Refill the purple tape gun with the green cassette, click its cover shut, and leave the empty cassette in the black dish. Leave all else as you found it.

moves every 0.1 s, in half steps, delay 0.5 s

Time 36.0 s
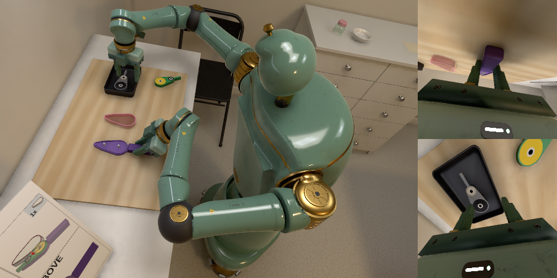C553 R451684449501600500595499469061e508641495 L468695376433574503494498400027e506651302

R534500511500526500500
R534502511500524500500
R534506511500524500500
R532510511499526498503
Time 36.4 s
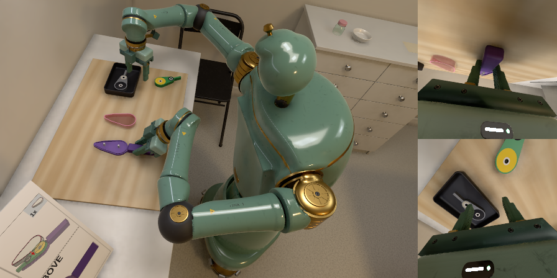C553 R459684452502600500585499447064e514642499 L468695376433574502494498400027e506651302

R532510511499526498500
R533510513500526500500
R535514512500524500500
R533514509500524500500
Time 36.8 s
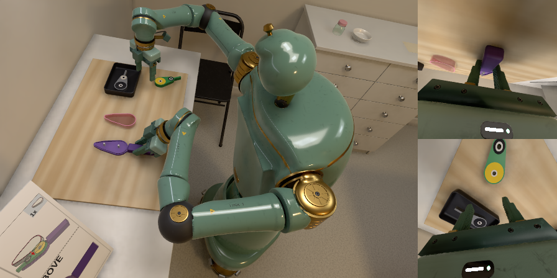C553 R466684455501600500574499432064e520644503 L468695376433574502494498400027e506651302

R529512506500522500500
R524510504500516500500
R518508505499512498500
R511506504499508498500
